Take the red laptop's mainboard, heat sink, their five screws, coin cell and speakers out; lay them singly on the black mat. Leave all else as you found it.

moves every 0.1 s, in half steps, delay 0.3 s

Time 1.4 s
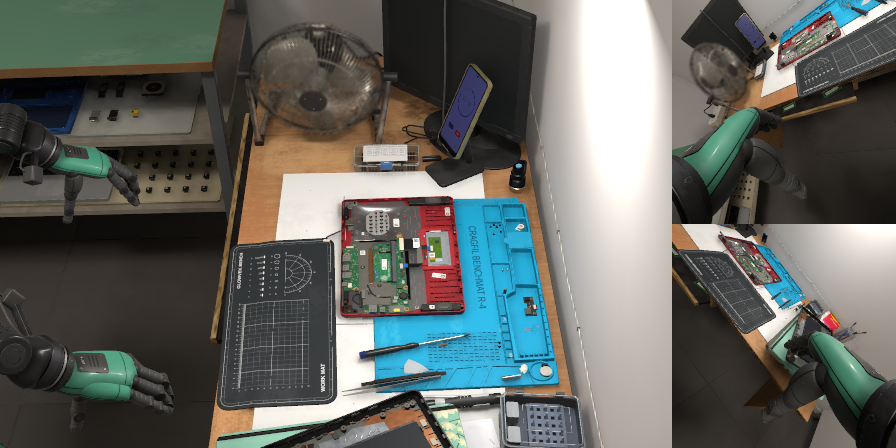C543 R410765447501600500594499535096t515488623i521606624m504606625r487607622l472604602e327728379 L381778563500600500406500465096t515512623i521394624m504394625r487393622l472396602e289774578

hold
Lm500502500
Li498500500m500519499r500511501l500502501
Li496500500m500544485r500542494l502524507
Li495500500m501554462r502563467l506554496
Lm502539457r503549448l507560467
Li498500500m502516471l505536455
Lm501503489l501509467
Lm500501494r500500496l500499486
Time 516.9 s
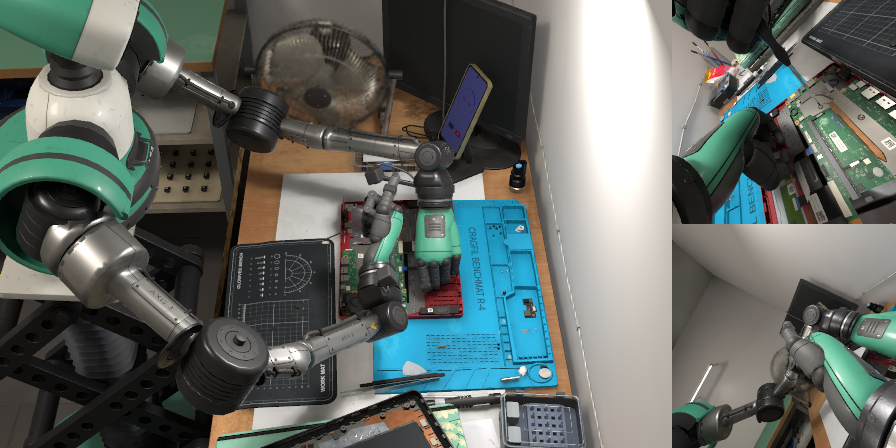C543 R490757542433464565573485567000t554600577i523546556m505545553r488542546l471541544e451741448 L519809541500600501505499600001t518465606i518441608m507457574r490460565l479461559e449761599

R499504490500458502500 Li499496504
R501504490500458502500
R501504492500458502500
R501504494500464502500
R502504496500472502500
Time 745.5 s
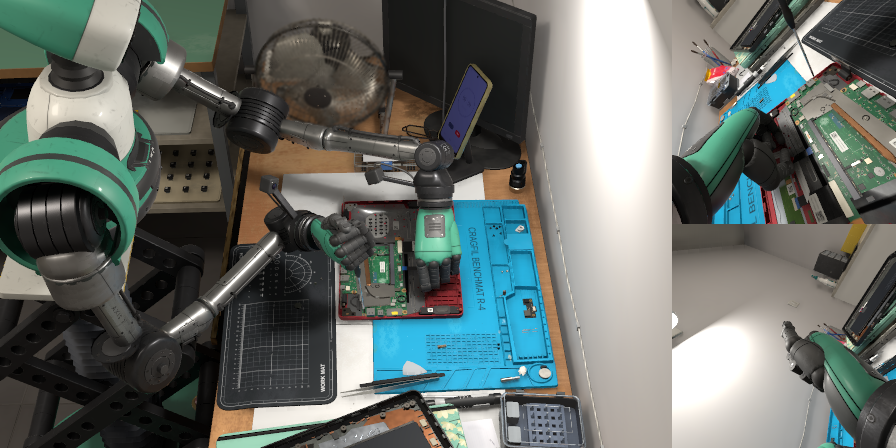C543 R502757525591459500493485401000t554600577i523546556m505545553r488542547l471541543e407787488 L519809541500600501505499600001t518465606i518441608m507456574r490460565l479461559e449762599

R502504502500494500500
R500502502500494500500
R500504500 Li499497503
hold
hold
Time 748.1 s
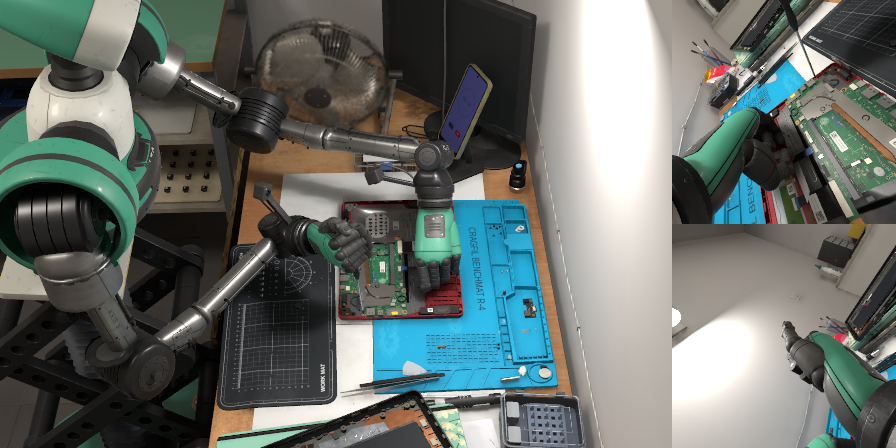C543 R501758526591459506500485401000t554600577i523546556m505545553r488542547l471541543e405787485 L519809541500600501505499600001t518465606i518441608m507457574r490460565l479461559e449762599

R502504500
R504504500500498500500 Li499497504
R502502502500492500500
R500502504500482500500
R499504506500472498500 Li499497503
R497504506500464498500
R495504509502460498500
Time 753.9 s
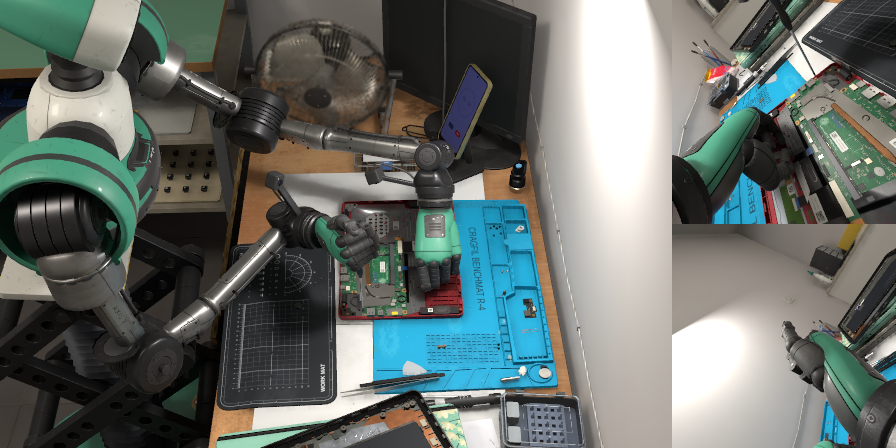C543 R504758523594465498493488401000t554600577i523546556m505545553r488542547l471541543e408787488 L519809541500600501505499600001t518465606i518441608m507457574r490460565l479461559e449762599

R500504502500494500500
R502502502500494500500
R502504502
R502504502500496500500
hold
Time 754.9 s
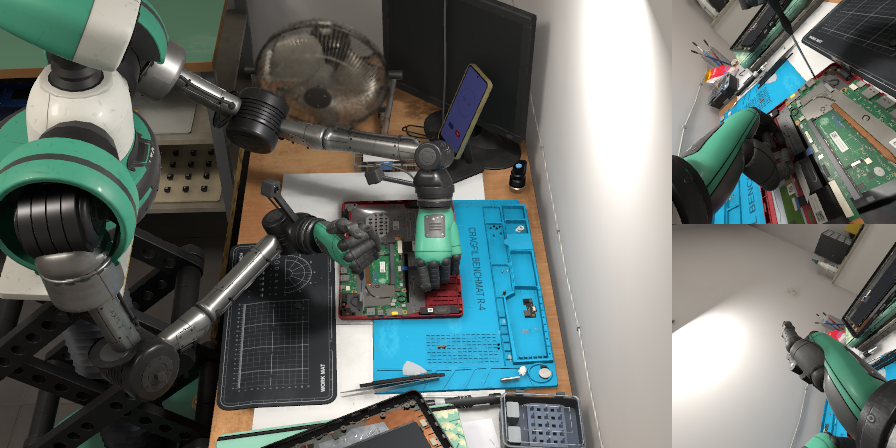C543 R505759524594465506502488401000t554600577i523546556m505545553r488542547l471541543e407787485 L519809541500600501505499600001t518465606i518441608m507457574r490460565l479461559e449762599

R502504504500484500500
R499504508500472500500
R497504510500464498500
R495504511500458498500
R495504513500458498500
R493504511500458500500
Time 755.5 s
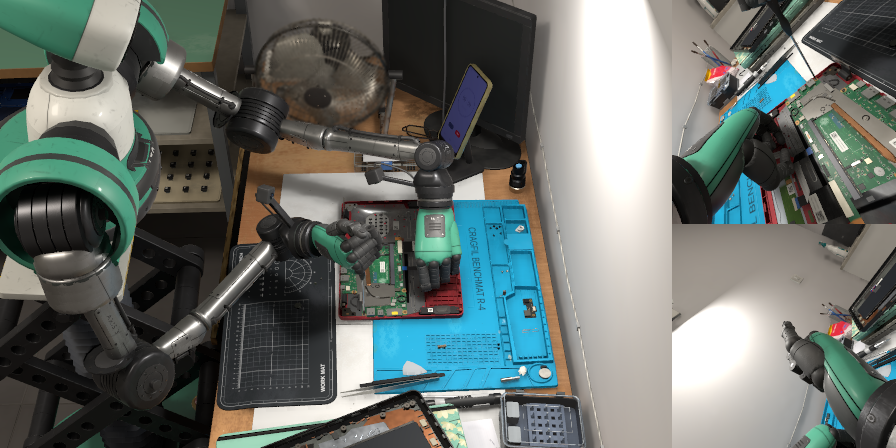C543 R505759526592466519516488402000t554600577i523546556m505545553r488542547l471541543e406787480 L519809541500600501505499600001t518465606i518441608m507457574r490460565l479461559e449762599

R493504511500458500500
R493504511500458498500
R493504511500458498500
R491504509500456498500
R489506507500456500500
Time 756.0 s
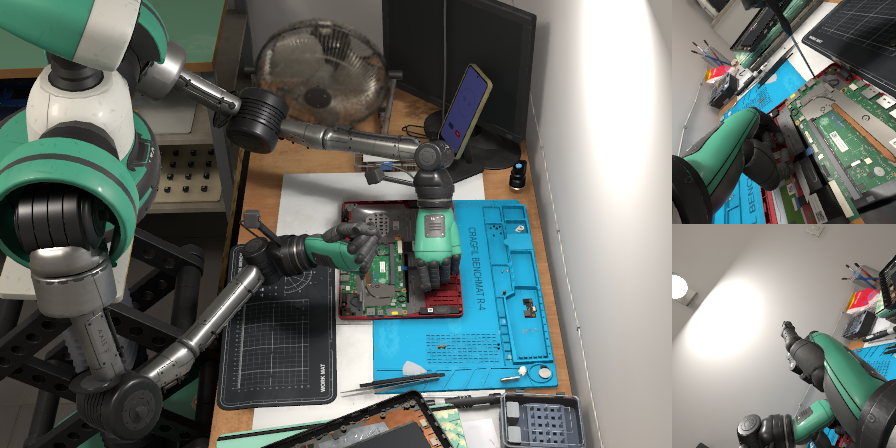C543 R502759531578465553552488415000t554600577i523546556m505545553r488542547l471541543e404783461 L519809541500600501505499600001t518465606i518441608m507457574r490460565l479461559e449762599

R489504507500458500500
R491504507500458500500
R491506507500458500500
R490504505502458500500
R488504503502458500500
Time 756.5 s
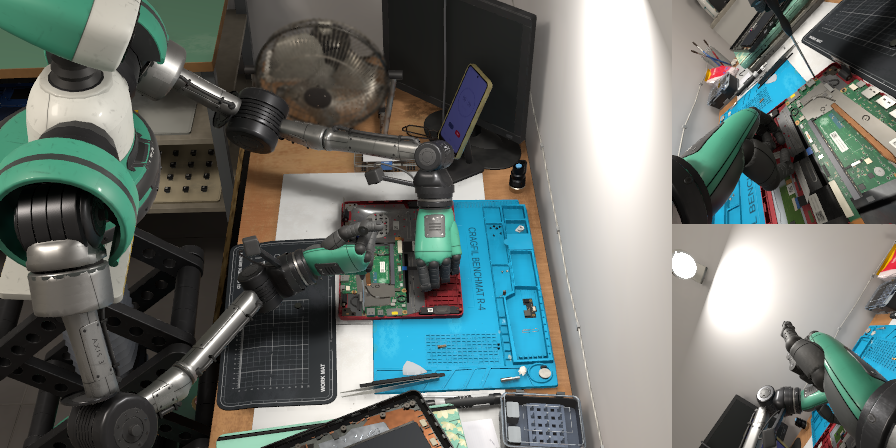C543 R498759534554466577579487439000t554600577i523546556m505545553r488542547l471541544e406775446 L519809541500600501505499600001t518465606i518441608m507457574r490460565l479461559e449762599

R488504501500456500500
R488504501500456500500
R490504501500460500500
R492504501500466500500
R494504499500474500500
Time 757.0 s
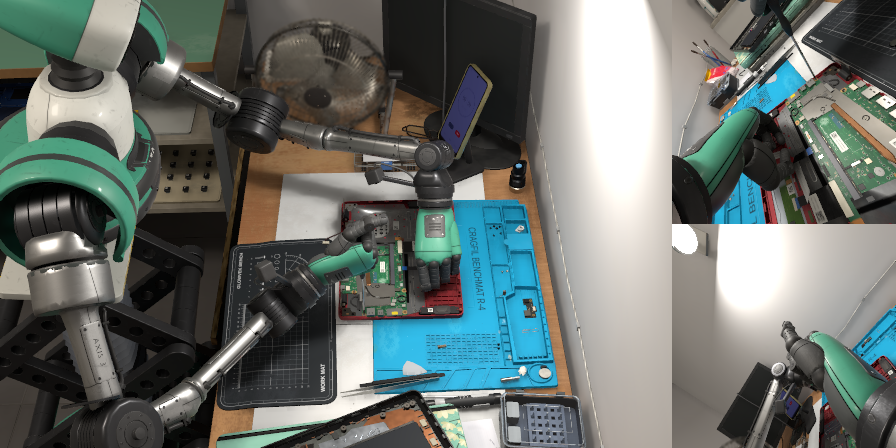C543 R494759535523465591595487471000t554600577i523546556m505545553r488542547l471541543e413763435 L519809541500600501505499600001t518465606i518441608m507457574r490460565l479461559e449762599

hold
R500504500502494500500
R502504500
hold
hold
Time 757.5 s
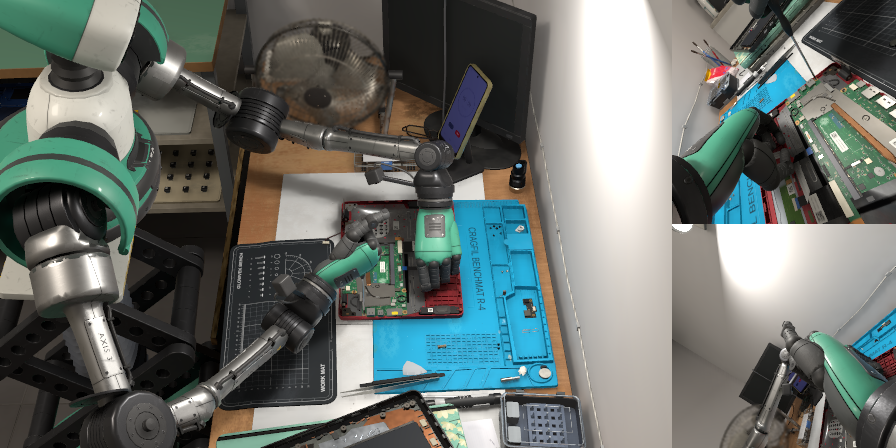C543 R492759535506466594599487489000t554600577i523546556m505545553r488542547l471541543e417757431 L519809541500600501505499600001t518465606i518441608m507457574r490460565l479461559e449762599

hold
Li499496503
R500504498502492500500
R496506498502482500500
R494504499500472500500
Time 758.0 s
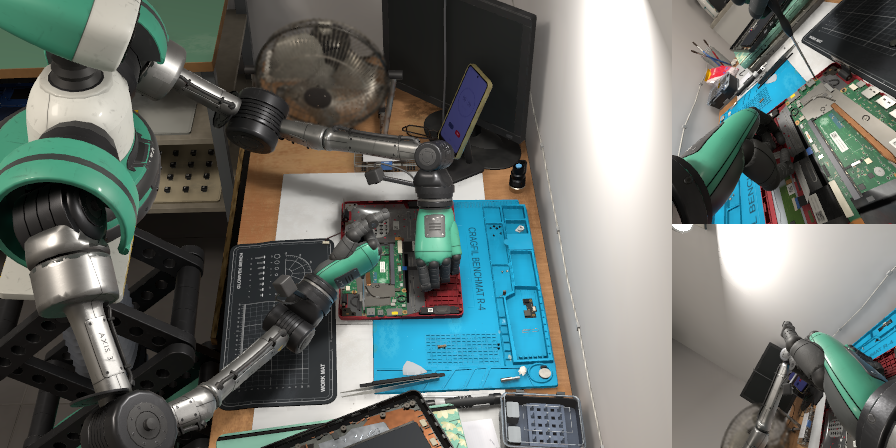C543 R492759535505466594599487490000t554600577i523546556m505545553r488542547l471541543e417757431 L519809541500600501505499600001t518465606i518441608m507457574r490460565l479461559e449762599

R492504497500464500500
R491504495502460500500
R489504495502458500500
R489504495500458500500
R491506493500456500500
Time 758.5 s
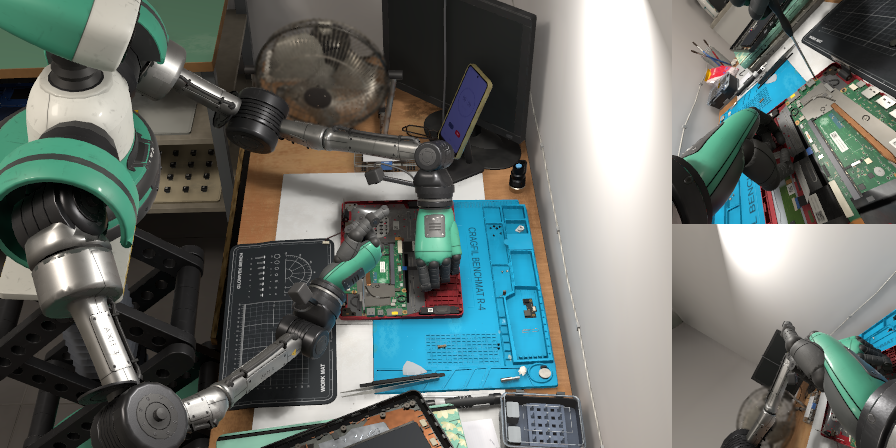C543 R488759535482465592598486513000t554600577i523547556m505545553r488542547l471540543e424751429 L519809541500600501505499600001t518465606i518441608m507457574r490460565l479461559e449762599

R491504493500456500500
R491504493500458500500
R493504491502458502500
R493504491502458502500
R495504490500456500500
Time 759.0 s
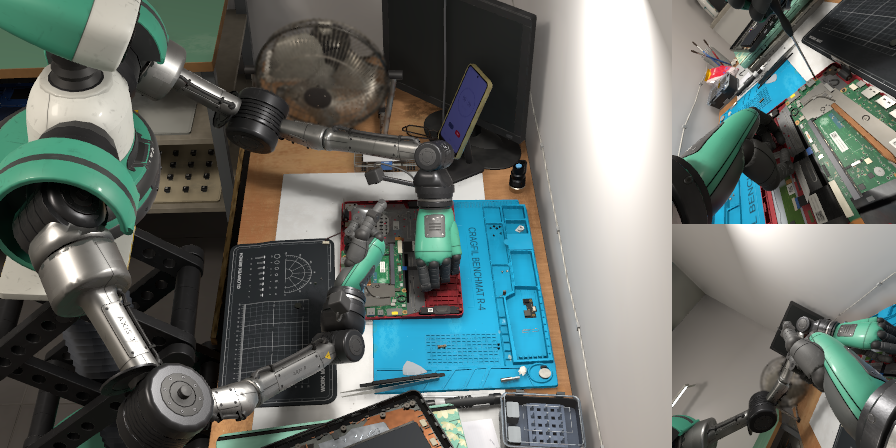C543 R484759532451466580587486547000t554600577i523547556m505545553r488542547l471540544e433745432 L519809541500600501505499600001t518465606i518441608m507457574r490460565l479461559e449762599

R493504491500456500500
R495504488502458500500
R495504488502458500500
R497504488502456500500
R497504488500456502500
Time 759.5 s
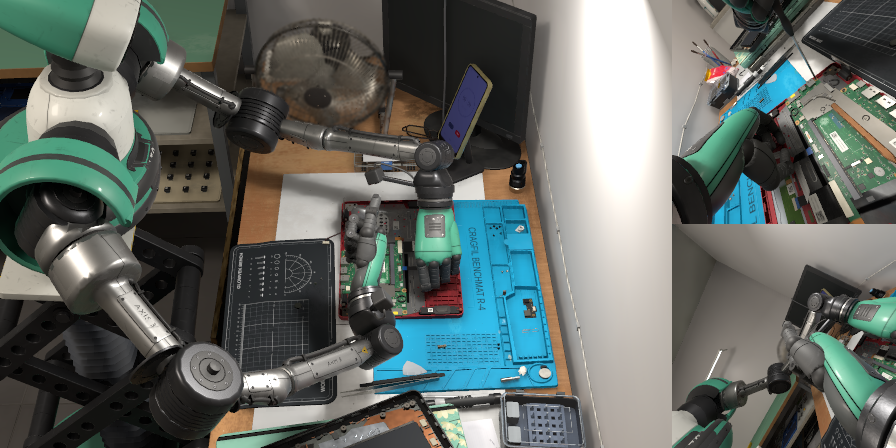C543 R481759529426466558565487575000t554600577i523547556m505545553r488542547l471540544e442744439 L519809541500600501505499600001t518465606i518441608m507457574r490460565l479461559e449762599

R499504488500458502500
R499504488502458500500
R501504490502464500500
R501502494502474502500
R502502496500484502500
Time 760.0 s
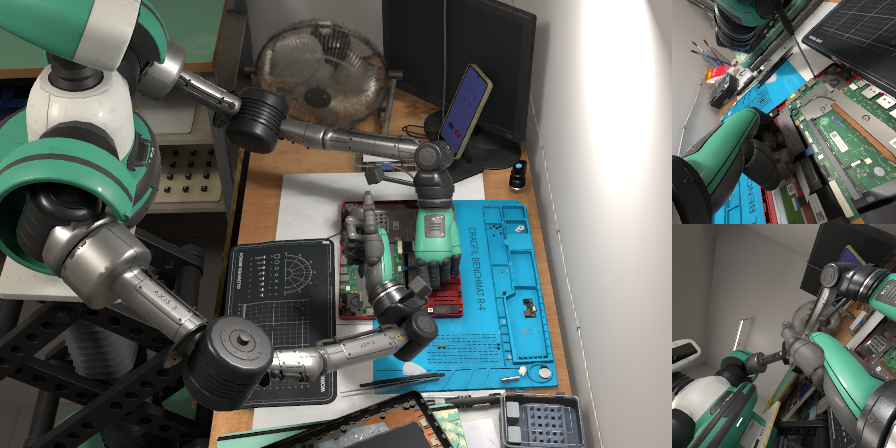C543 R479759525410467528534487593000t554600577i523547556m505545553r488542547l471540544e451744450 L519809541500600501505499600001t518465606i518441608m507457574r490460565l479461559e449762599

hold
hold
hold
R502494500
R500490502502502500500
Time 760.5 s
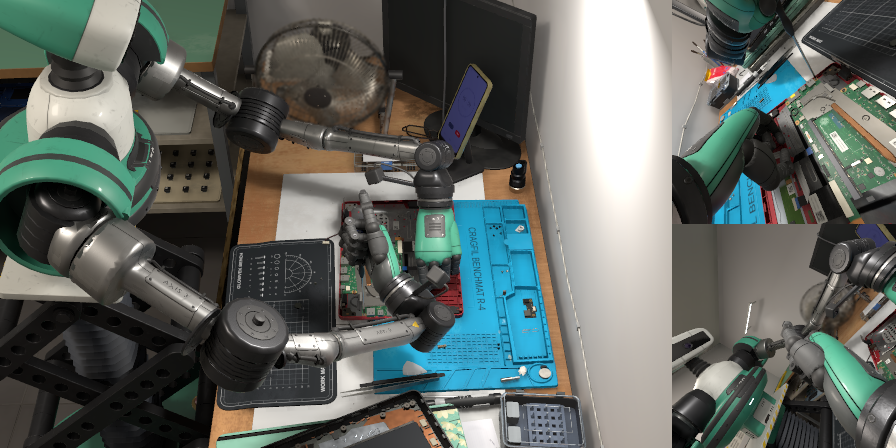C543 R479759523407467517522487597000t554600577i523547556m505545553r488542547l471540544e454744455 L519809541500600501505499600001t518465606i518441608m507457574r490460565l479461559e449762599

R500490504502510500500
R501498506500520502500 Li499496504
R503500510500536502500
R505500514500552500500
R510498517500570500500
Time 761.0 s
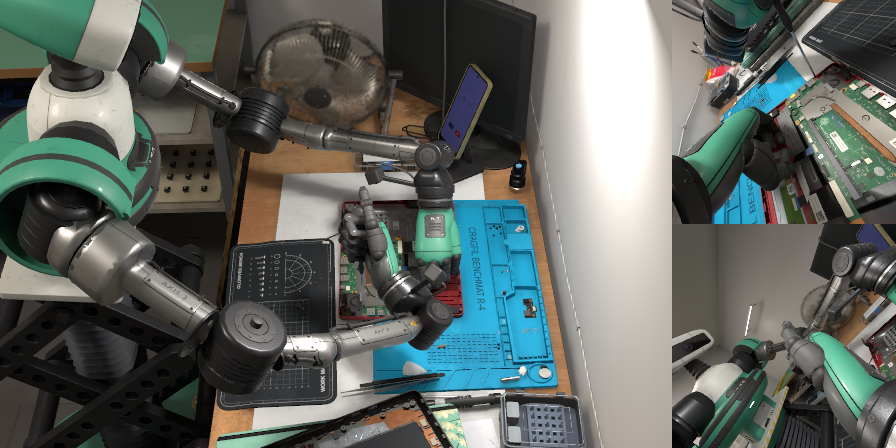C543 R479757524408466520526486595000t554600577i523546556m505545553r488542547l471540543e453744453 L519809541500600501505499600001t518465606i518441608m507457574r490460565l479461559e449762599

R512500521500582502500
R516500520498588502500
R520498520498590502500
R524498516500592502500
R523500514500592502500e419540478
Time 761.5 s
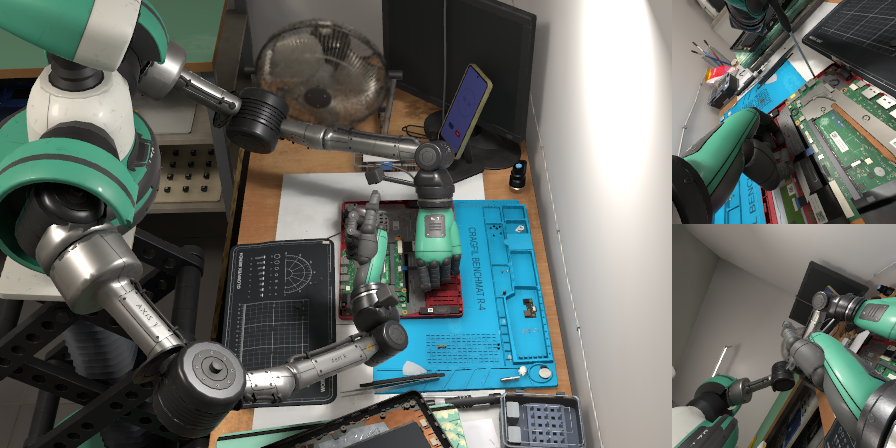C543 R482757530432465565572486568000t554600577i523546556m505545553r488542547l471540543e441744438 L519809541500600501505499600001t518465606i518441608m507457574r490460565l479461559e449762599

R525502510500588504500
R525500508500584504500
R526500501500584502500
R528500495500586502500e415608575
R529500489500590502500e426606600
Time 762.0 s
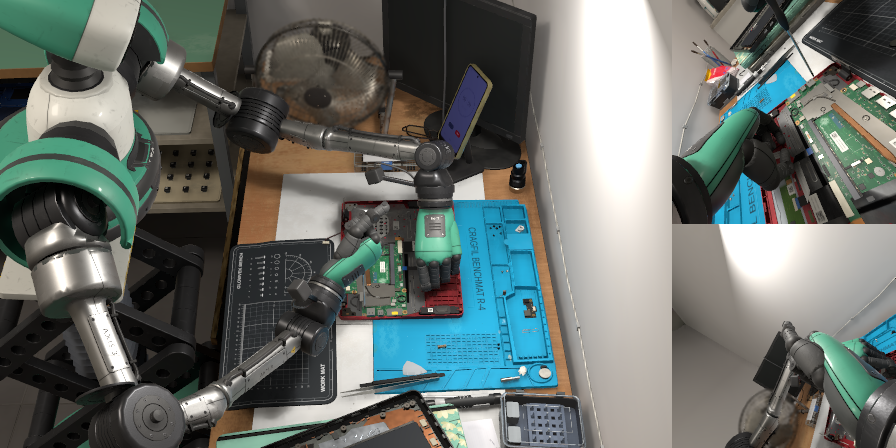C543 R491756535503465594599486492000t554600577i523546556m505545553r488542547l471540543e417757431 L519809541500600501505499600001t518465606i518441608m507457574r490460565l479461559e449762599

R529502487502592504500e442598622 Li498496503
R528502483502594504500e458584641
R526502479502594504500e475568651
R522502476500594504500e497548651
R520504476500592504500e529528634
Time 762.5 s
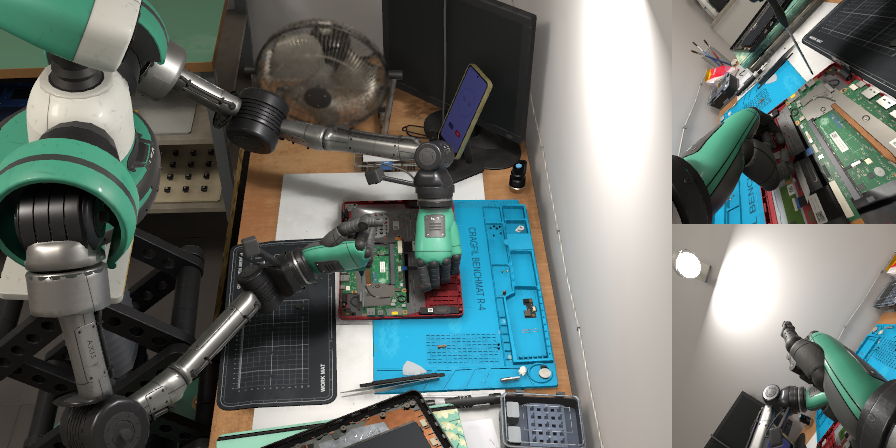C543 R499756532561465571572487432000t554600577i523546556m505545553r488542547l471540543e402777448 L519809541500600501505499600001t518465606i518441608m507457574r490460565l479461559e449762599

R514502479502582502500e544510616
R510500481502572500500e540500602
R505500485500554502500
R503500490500538502500
R502502496
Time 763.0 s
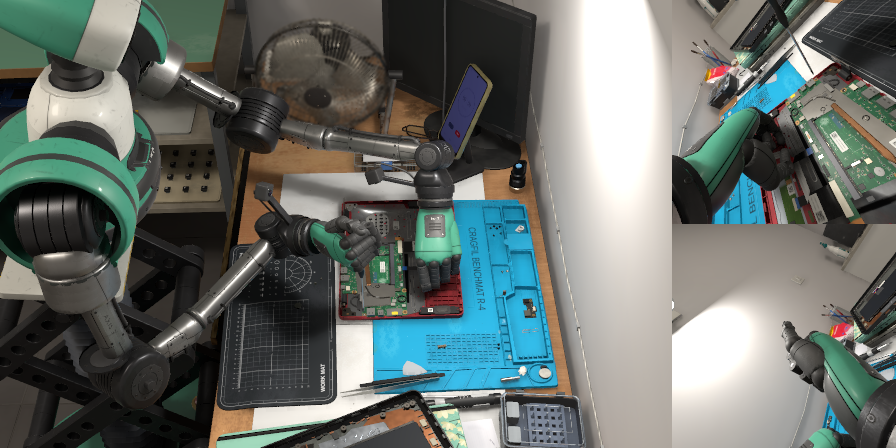C543 R505757524594466505501488401000t554600577i523546556m505545553r488542547l471540543e405787486 L519809541500600501505499600001t518465606i518441608m507457574r490460565l479461559e449762599

R502504500502500500500
R500504504502488500500 Li499495502
R500504504500484500500
R500502504
R500502502500496500500
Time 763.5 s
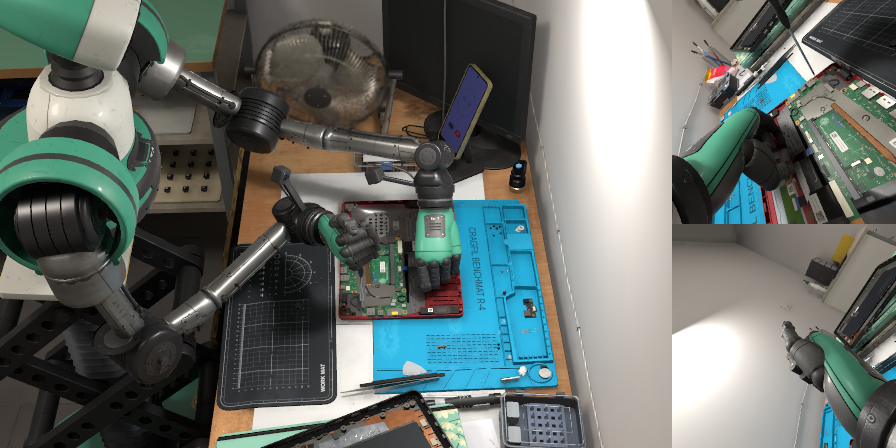C543 R505757522594466493488489401000t554600577i523546556m505545553r488542547l471540543e407787492 L519809541500600501505499600001t518465606i518441608m507457574r490460565l479461559e449762599

R502502502500498500500
Li499496504
hold
R500502500500498500500
R500504502500496500500 Li499497504
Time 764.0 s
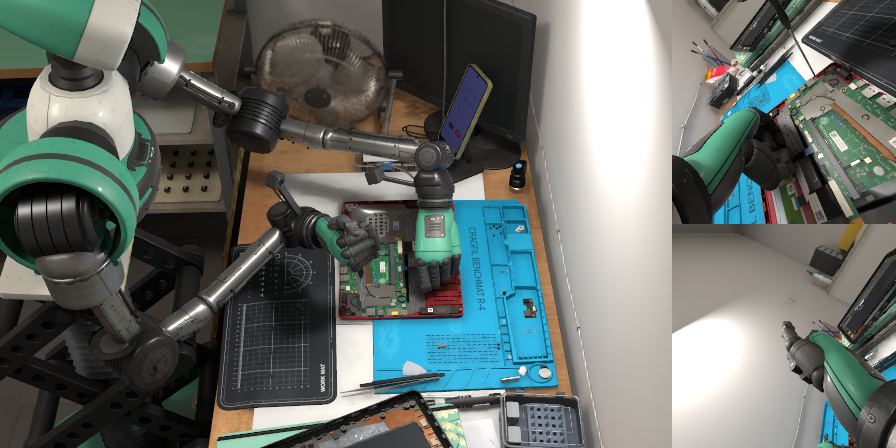C543 R505758523594466498493488401000t554600577i523546556m505545553r488542547l471540543e406787490 L519810541500600501505499600001t518465606i518440607m507456574r490460565l479461559e449762599

R500506502500494500500
R502506502500492500500
R502504502500492500500
R502504502500494500500
R500504502500496500500
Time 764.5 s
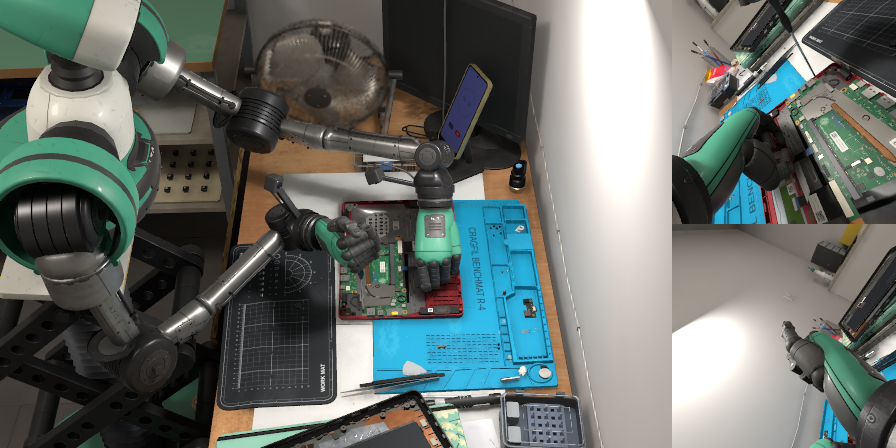C543 R505758523594466501496488401000t554600577i523546556m505545553r488542547l471540543e406787489 L519809541500600501505499600001t518465606i518441608m507457574r490460565l479461559e449762599

R500504502500496500500
Li498496503
R502504500500498502500
hold
R502504500500500500500
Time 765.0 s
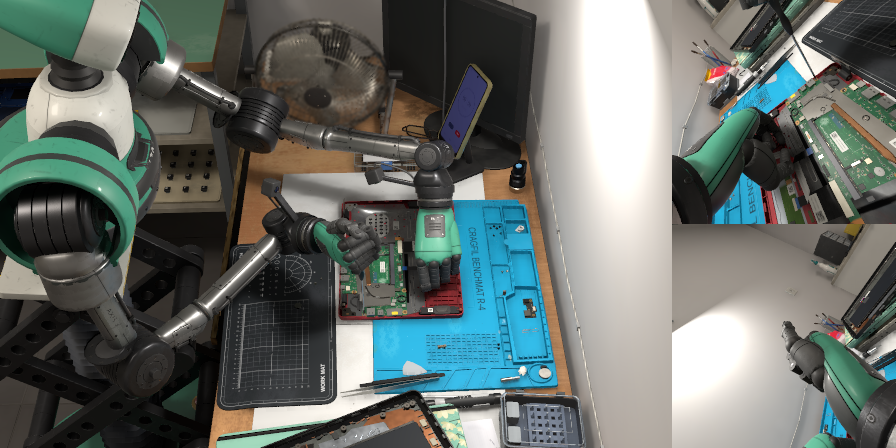C543 R505759524594466505501488401000t554600577i523546556m505545553r488542547l471540544e405787487 L519809541500600501505499600001t518465606i518441608m507457574r490460565l479461559e449762599

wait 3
R504504500
R504504500500494500500
R502504504500486500500
R499504506500476500500
R497504510500466498500
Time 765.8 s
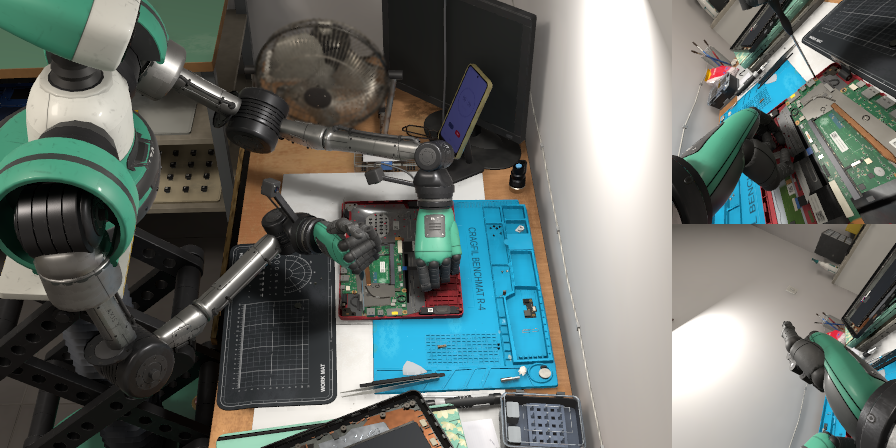C543 R505759524594466507503488401000t554600577i523546556m505545553r488542547l471540544e405787486 L519809541500600501505499600001t518465606i518441608m507457574r490460565l479461559e449762599

R495504511500460498500
R495504513500458498500
R495504513500458500500
R493504513500458500500
R491504511500458500500
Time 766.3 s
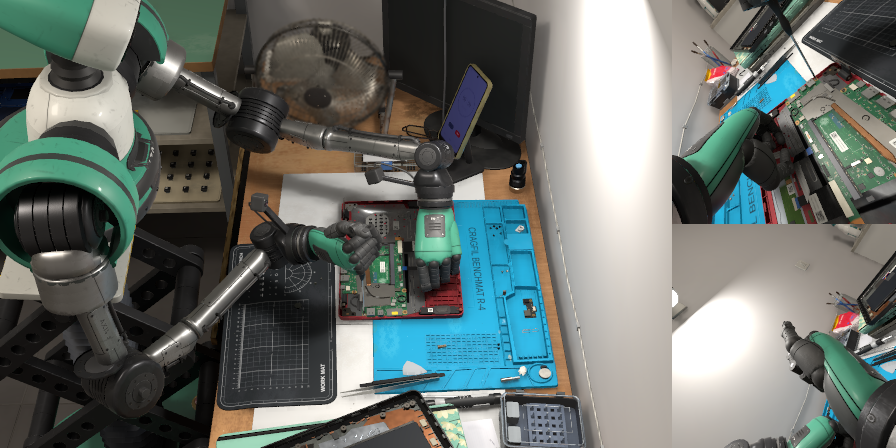C543 R504759527589466530527488404000t554600577i523546556m505545553r488542547l471540544e402787477 L519809541500600501505499600001t518465606i518441608m507457574r490460565l479461559e449762599

R491504509502456498500
R491504509502456498500
R491506509500458500500
R489506507500458500500
R489504507500458500500
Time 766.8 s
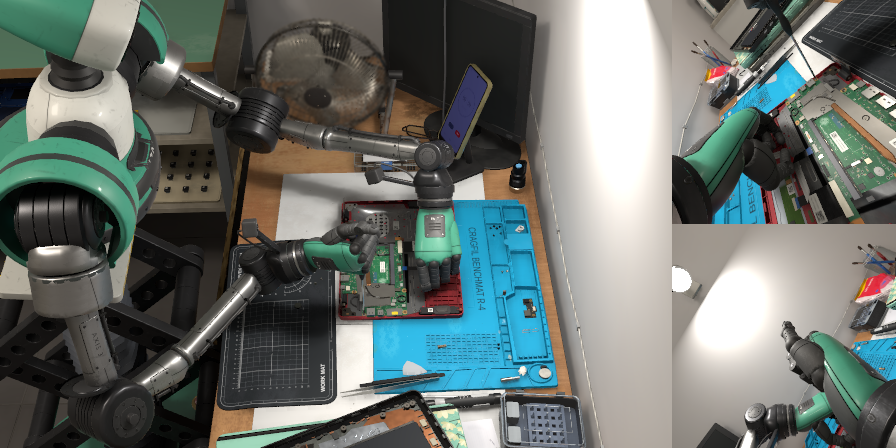C543 R501759532570465562562488423000t554600577i523546556m505545553r488542547l471540543e402781457 L519809541500600501505499600001t518465606i518441608m507457574r490460565l479461559e449762599

R489504507502458500500
R488504505502458500500
R488504503500458500500
R488504503500456500500 Li499496503
R488504503500456500500
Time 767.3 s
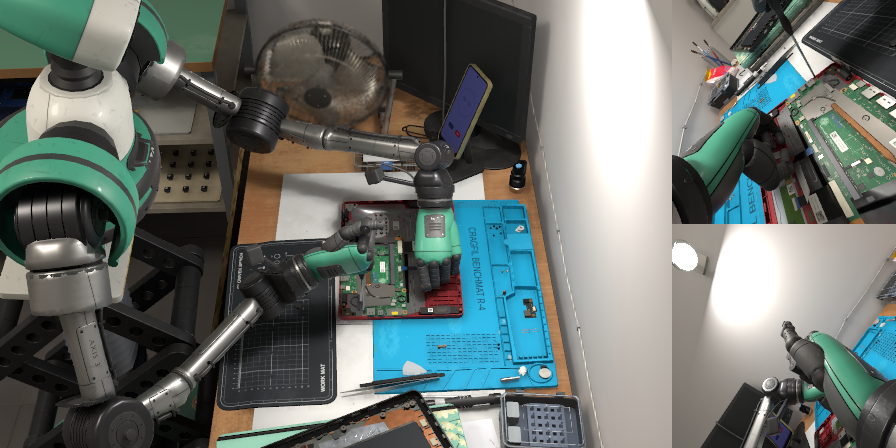C543 R497759534544465583585487449000t554600577i523546556m505545553r488542547l471541543e406772443 L519809541500600501505499600001t518465606i518441608m507457574r490460565l479461559e449762599

R488504501500458500500
R490506499500464502500
R494506499500472502500
R498504500502482502500
hold
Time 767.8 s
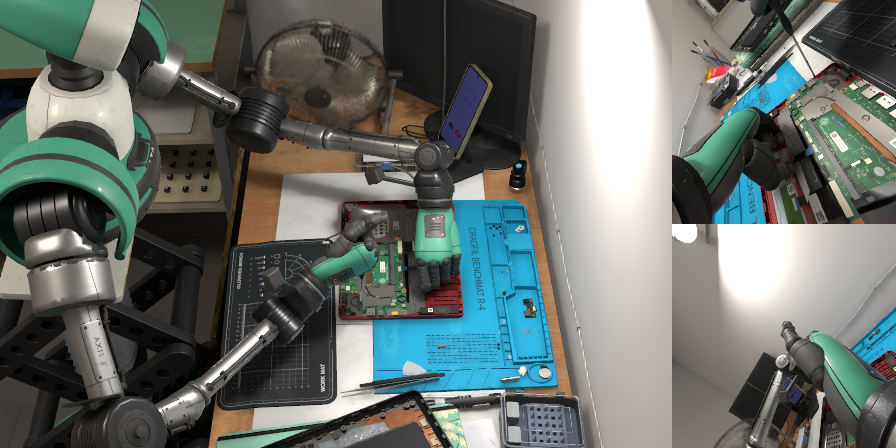C543 R492759535513466593597487482000t554600577i523546556m505545553r488542547l471541544e414760433 L519809541500600501505499600001t518465606i518441608m507457574r490460565l479461559e449762599

hold
hold
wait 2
R500504498500494500500
R498504498500486500500
R494504497502476500500
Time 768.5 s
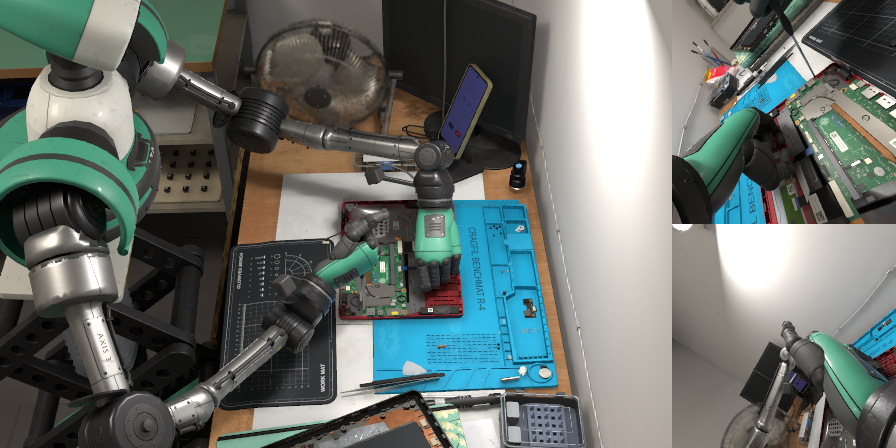C543 R491759535505466594599487490000t554600577i523546556m505545553r488542547l471541543e416758431 L519809541500600501505499600001t518465606i518441608m507457574r490460565l479461559e449762599

R492504497502466502500
R490504497500460502500 Li499497503
R489504495500458500500
R489504495502458500500
R491504493502458500500
